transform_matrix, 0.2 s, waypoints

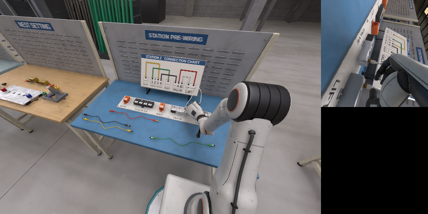R 717 60 89, 84 -31 -44, 39 92 9, 15, tips 24 41 154, 24 92 156, 9 62 105, -14 57 93, -30 56 84. Base. Camera 20 178 780, 67 19 -72, 27 -96 0
matrix: -0.374 0.389 0.842 0.717 0.249 0.917 -0.313 0.060 -0.893 0.092 -0.440 0.089; gripper: 0.015; thumb: 0.024 0.041 0.154; index: 0.024 0.092 0.156; middle: 0.009 0.062 0.105; ring: -0.014 0.057 0.093; little: -0.030 0.056 0.084
base: 0.000 0.000 0.000

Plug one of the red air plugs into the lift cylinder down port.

matrix: -0.374 0.391 0.841 0.685 0.247 0.916 -0.316 0.073 -0.894 0.090 -0.439 0.119; ring: -0.015 0.058 0.094; little: -0.030 0.056 0.085
